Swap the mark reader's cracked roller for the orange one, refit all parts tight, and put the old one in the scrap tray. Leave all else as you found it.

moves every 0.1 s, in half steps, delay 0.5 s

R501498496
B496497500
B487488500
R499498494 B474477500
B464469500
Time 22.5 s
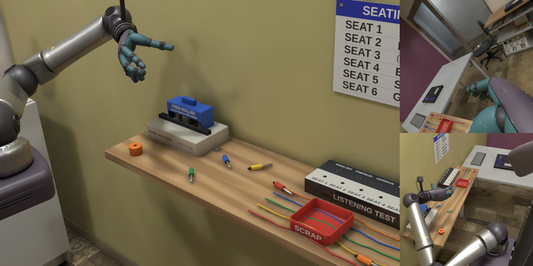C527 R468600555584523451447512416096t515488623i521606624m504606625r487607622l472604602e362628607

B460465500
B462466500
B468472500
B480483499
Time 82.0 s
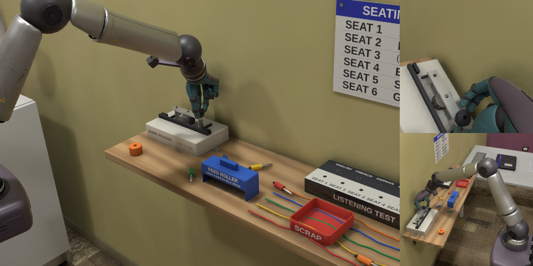C527 R491649582499600499545502590031t515524625i524570625m506569625r490540563l479539557e417554515

R502490500499612496500
R500488502499606496500
R497488504497592496500
R498490502499562496500
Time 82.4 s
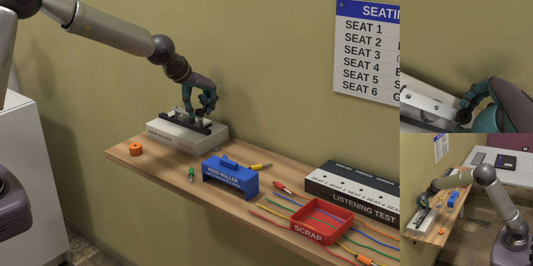C527 R491650581498600500589501545030t515525625i524570625m506569625r490540566l479539559e399553534

hold
hold
hold
hold
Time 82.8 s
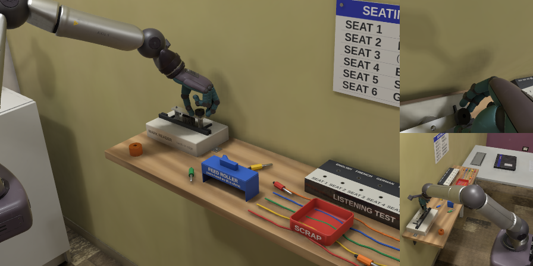C527 R491649581499600501599501490030t515525625i524570625m506569625r490540566l479539559e384566556

Rt500503500i500497500m501498500
Rt500506500i500495500m501495500
Ri500495500m500495500
Rt500501500i500495500m500495500
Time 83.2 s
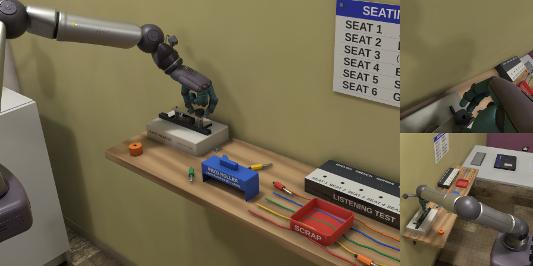C527 R491648582500600500597500475030t515525625i524570625m506569625r490540566l479539559e382571560

Ri500495500m500495500
Rt500504499i499499500m500499500
Rt501511498i499498499m500498499r500500499l500500499
Rt501516496i499495498m499496497r500500497l501500497
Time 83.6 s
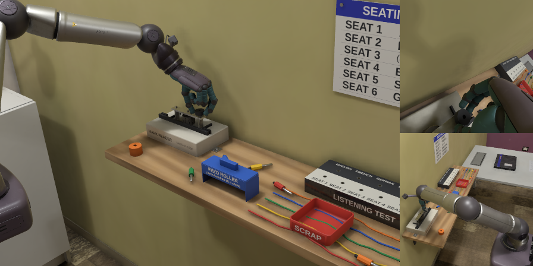C527 R491648582500600500597500475022t515528625i524565625m507565625r490540566l479539559e382571560

Rt502517495i499493498m499494497
R500500498500490500500i499492498m500492497r500500497l501501497
R500498498500474500500r500500497l501501497e506480483
R501500496500450500500r500500497
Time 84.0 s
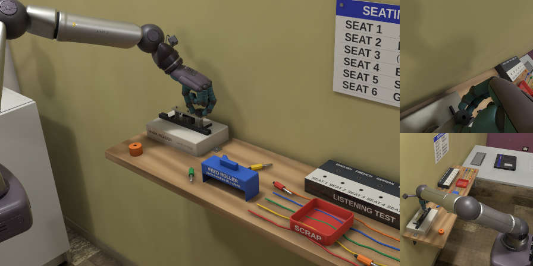C527 R491648582500600500597500476021t515528625i524564626m507564626r490540566l478539559e382571560

R501500496500426502500m499494498r500500497l500500498
R501502496500410500500
R500502498500400500500r500501497l500500498
R498502498500396500500
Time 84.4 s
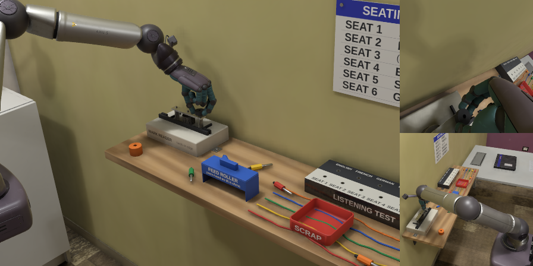C527 R491648582500600500598500480019t515530624i524563626m507563625r490540562l479540555e382570559

R498500498500394500500
R498500498502394498500t499516495r499501498l500501499
R498500500502392500500
R498498500502382500500e614522388
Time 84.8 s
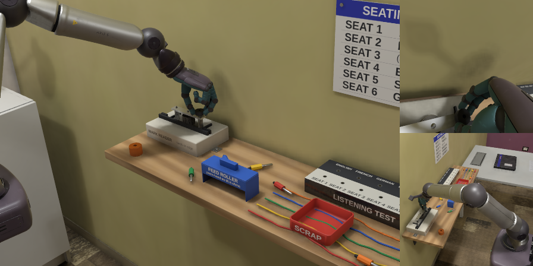C527 R491648581499600500597501523018t516529624i524563626m506562625r490540559l479540553e391558545

R500498500502370500500r500502499l500501499
R500498498504360501500
R500500498504356503500
R500500498504356503500
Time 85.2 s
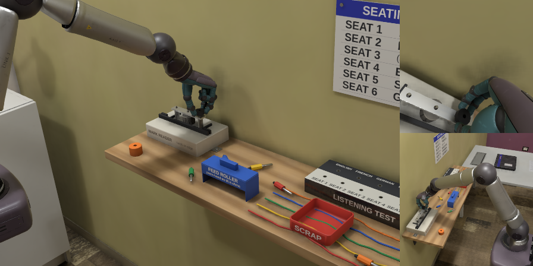C527 R491648581500600499569501572018t516530624i524563626m506562625r490542556l479541551e408551522

R500500498504362503500
R499500496502380502500
R499500496500406502500
R498498498500442502500
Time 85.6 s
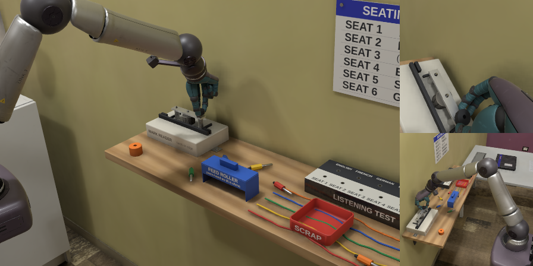C527 R491648582501600498504502600018t514529624i524563625m506562625r490543556l478542551e426560510

R498496498
hold
hold
hold
